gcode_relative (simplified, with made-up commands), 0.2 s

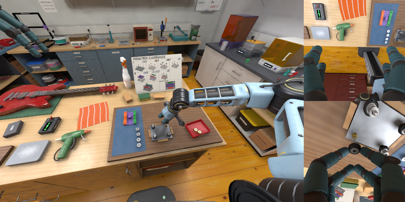R 464 -154 951, 27 12 -96, -41 91 0, 18, tips 18 -17 131, 19 18 131, -19 6 128, -19 -7 128. L 476 303 1351, 0 0 -100, 0 -100 0, 112, tips 19 66 131, 19 -66 131, -19 -66 131, -19 66 131. Base. Head -10 45. Camera 134 -14 1449, 69 -12 -71, -17 -98 0

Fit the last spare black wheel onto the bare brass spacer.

T1 G91 G1 X-0.1 Y-0.7 Z-13.9 A0.0 B0.0 C0.0 S3.2
T1 M100 (thumb) 0.0 -1.1 0.2
T1 M100 (index) 0.0 2.1 0.6
T1 M100 (middle) 0.0 2.5 0.6
T1 M100 (ring) 0.0 -2.5 0.6
